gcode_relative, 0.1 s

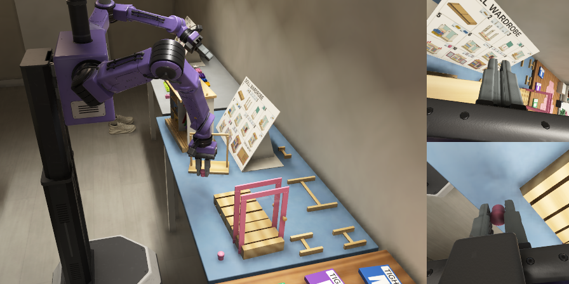R 419 -257 120, 0 0 -100, 88 -47 1, 20. L 574 267 384, 63 -50 -60, 9 -72 69, 4. Base. Camera 125 -1505 962, 23 84 -49, 97 -25 1

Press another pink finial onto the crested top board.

T1 G91 G1 X6.3 Y21.9 Z16.0 A0.0 B0.0 C0.0 S1.2
T2 G91 G1 X0.0 Y0.0 Z0.0 A0.0 B0.0 C0.0 S7.2
